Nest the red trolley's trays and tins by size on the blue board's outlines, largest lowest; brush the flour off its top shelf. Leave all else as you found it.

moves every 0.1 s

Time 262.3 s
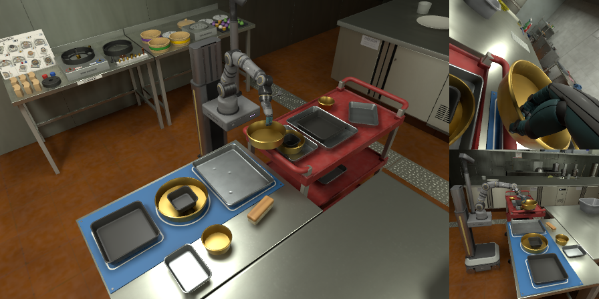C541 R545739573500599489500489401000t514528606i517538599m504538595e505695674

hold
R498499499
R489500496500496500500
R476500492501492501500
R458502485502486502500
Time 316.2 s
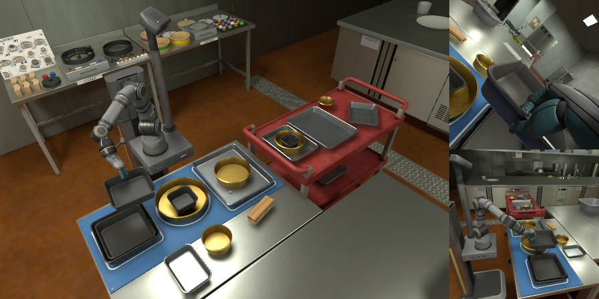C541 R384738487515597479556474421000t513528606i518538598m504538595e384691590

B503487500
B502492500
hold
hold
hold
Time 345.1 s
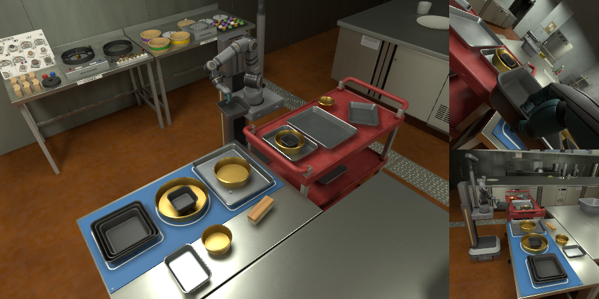C541 R495741632510598486557482420000t513530605i518540600m504539596e527692710

B502470500
B502477500
B501483500
B500490500
B500495500
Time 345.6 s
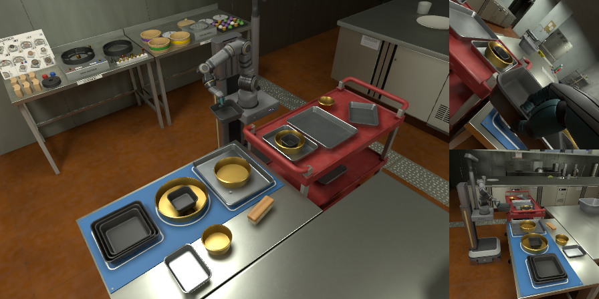C541 R485741623510598486558482420000t513530605i518540600m504539596e519692703

B501495500
B501489500
B501482500
B501474500
B502468500
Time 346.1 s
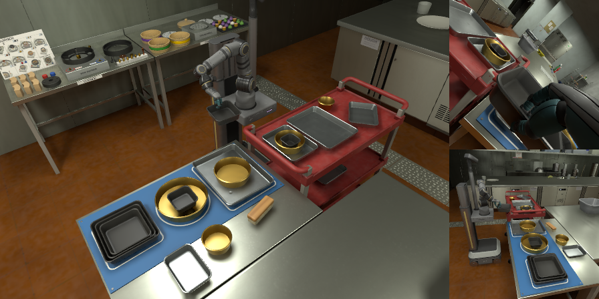C541 R481741620510598485558482420000t513530605i518540600m504539596e514692699

B502461500
B503455500
B503449499
B503444499
B503440500
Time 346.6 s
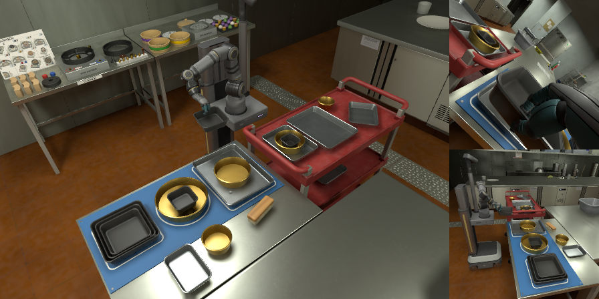C541 R463741605510598485557482420000t513530605i518540600m504539596e496692685

B504435500
B504431500
B504427499
B504425500
B505422499
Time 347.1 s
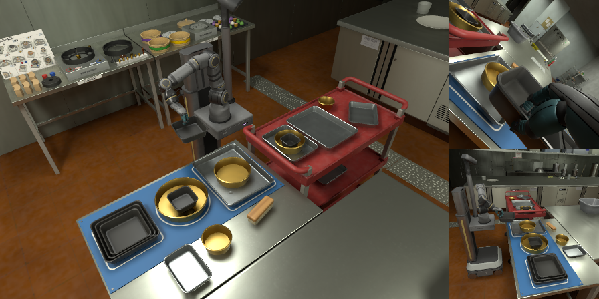C541 R435741584510598485557482420000t513530605i518540600m504539596e469692663

B505421500
B505420499
B505419500
B505419499
B504420500
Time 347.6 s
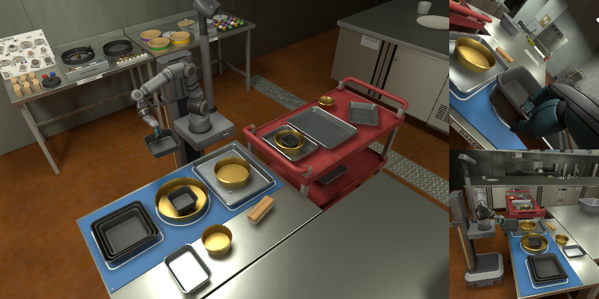C541 R408741561510598485557482420000t513530605i518540600m504539596e438692638

B504422500
B504424500
B505426499
B504429499
B504433500
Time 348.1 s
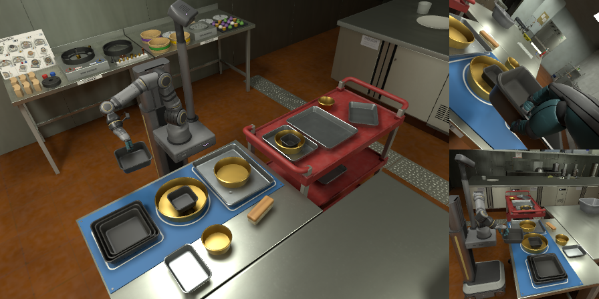C541 R378741538510598485557482420000t513530605i518540600m504539596e409692615

B503438500
B503442500
B503447499
B503452500
B503459500
